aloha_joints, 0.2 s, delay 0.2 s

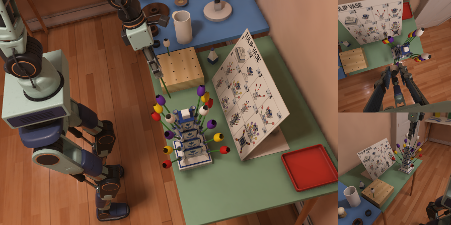R joints 2 3 -14 114 -6 53 -13, 439 -146 370, 16 -15 -98, -1 -99 15, 27. Torso joints 412. Base. Camera 437 -905 1212, 1 57 -82, 97 -20 -13
[0.042, 0.049, -0.246, 1.983, -0.105, 0.920, -0.233, 0.20, 0.412, 0.000, 0.000, 0.000]

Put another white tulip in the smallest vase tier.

[0.093, 0.074, -0.285, 1.987, -0.096, 0.865, -0.322, 0.16, 0.412, 0.000, 0.000, 0.000]
